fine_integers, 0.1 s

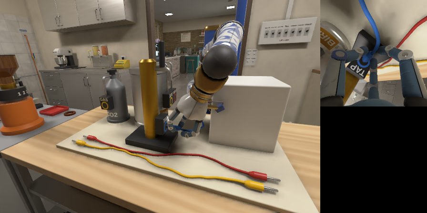R 636 -1 867, -20 -44 -88, 97 4 -25, 24, tips 0 -21 146, 17 8 144, -17 10 146. Base. Camera 1065 136 1114, -85 -41 -34, -42 91 -4
63551,-68,86683,19526,21557,-7156,2387,0,-2141,14571,1711,792,14420,-1696,969,14602,0,0,0

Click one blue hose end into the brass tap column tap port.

63632,-93,86767,19464,21565,-7124,2575,0,-2241,14671,1911,992,14620,-1796,1169,14602,2,4,1
